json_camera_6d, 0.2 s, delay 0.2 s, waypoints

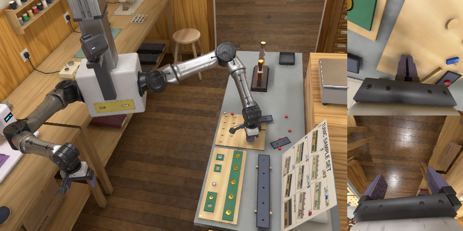R -376 275 1280, 12 74 66, -99 10 8, 94. L 396 119 1624, 12 74 66, -8 -66 75, 3. Base. Camera 1243, -12 -74 -66
{"right": {"position": [-0.376, 0.275, 1.280], "rotation": [0.009, 0.668, -0.744, -0.992, 0.097, 0.076], "gripper": 0.094}, "left": {"position": [0.396, 0.119, 1.624], "rotation": [-0.990, 0.141, 0.025, -0.075, -0.659, 0.748], "gripper": 0.003}, "base": [0.000, 0.000, 0.000]}

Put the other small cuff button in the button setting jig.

{"right": {"position": [-0.376, 0.275, 1.280], "rotation": [0.009, 0.668, -0.744, -0.992, 0.097, 0.076], "gripper": 0.094}, "left": {"position": [0.387, 0.093, 1.592], "rotation": [-0.989, 0.145, 0.018, -0.083, -0.658, 0.748], "gripper": 0.000}, "base": [0.000, 0.000, 0.000]}
